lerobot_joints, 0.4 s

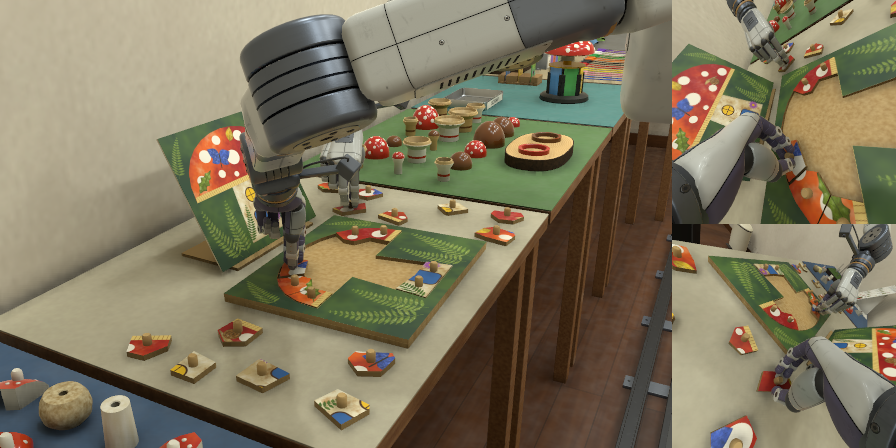R joints 59 25 -64 34 101 -83 -108, 607 -240 28, 0 0 -100, -28 96 0, 19, tips 15 29 124, 24 62 126, 6 64 125, -10 40 66, -22 39 60. L joints 71 30 -103 79 86 -30 -16, 571 54 35, 0 2 -100, -44 90 2, 4, tips 15 -36 125, 24 -56 126, 6 -54 126, -10 -41 61, -21 -40 55. Torso joints 778. Base. Camera 82 882 483, 41 -83 -38, -90 -44 -2
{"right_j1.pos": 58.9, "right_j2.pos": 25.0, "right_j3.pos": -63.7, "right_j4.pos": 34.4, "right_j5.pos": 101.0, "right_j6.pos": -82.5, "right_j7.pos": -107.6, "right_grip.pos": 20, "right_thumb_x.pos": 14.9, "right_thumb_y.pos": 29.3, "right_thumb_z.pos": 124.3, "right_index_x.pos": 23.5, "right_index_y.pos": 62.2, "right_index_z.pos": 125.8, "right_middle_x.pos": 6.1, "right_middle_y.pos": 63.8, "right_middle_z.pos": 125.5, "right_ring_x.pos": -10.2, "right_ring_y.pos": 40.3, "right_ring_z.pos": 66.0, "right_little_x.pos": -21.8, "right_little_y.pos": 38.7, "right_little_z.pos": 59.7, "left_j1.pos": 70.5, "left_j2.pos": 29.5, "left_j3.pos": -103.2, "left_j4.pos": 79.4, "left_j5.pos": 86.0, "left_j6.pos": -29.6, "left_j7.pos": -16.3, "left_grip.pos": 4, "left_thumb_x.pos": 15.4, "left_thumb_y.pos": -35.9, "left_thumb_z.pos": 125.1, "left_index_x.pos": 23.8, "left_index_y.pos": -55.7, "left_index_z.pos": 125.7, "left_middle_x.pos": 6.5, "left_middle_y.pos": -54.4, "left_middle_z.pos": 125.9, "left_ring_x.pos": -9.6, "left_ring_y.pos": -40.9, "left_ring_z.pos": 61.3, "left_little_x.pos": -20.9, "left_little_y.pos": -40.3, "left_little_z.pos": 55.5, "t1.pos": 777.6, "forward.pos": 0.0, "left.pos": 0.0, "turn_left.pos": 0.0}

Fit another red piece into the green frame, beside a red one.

{"right_j1.pos": 58.9, "right_j2.pos": 24.4, "right_j3.pos": -63.6, "right_j4.pos": 33.0, "right_j5.pos": 100.9, "right_j6.pos": -82.4, "right_j7.pos": -108.5, "right_grip.pos": 5, "right_thumb_x.pos": 14.9, "right_thumb_y.pos": 35.7, "right_thumb_z.pos": 124.3, "right_index_x.pos": 23.6, "right_index_y.pos": 52.0, "right_index_z.pos": 125.4, "right_middle_x.pos": 6.1, "right_middle_y.pos": 55.7, "right_middle_z.pos": 125.5, "right_ring_x.pos": -10.3, "right_ring_y.pos": 40.3, "right_ring_z.pos": 65.2, "right_little_x.pos": -21.4, "right_little_y.pos": 39.1, "right_little_z.pos": 59.3, "left_j1.pos": 70.1, "left_j2.pos": 30.0, "left_j3.pos": -102.7, "left_j4.pos": 78.9, "left_j5.pos": 87.0, "left_j6.pos": -29.6, "left_j7.pos": -18.0, "left_grip.pos": 0, "left_thumb_x.pos": 16.0, "left_thumb_y.pos": -42.5, "left_thumb_z.pos": 122.9, "left_index_x.pos": 23.1, "left_index_y.pos": -52.8, "left_index_z.pos": 124.7, "left_middle_x.pos": 6.3, "left_middle_y.pos": -50.8, "left_middle_z.pos": 124.4, "left_ring_x.pos": -9.7, "left_ring_y.pos": -40.6, "left_ring_z.pos": 61.8, "left_little_x.pos": -20.6, "left_little_y.pos": -40.3, "left_little_z.pos": 55.4, "t1.pos": 777.6, "forward.pos": 0.0, "left.pos": 0.0, "turn_left.pos": 0.0}
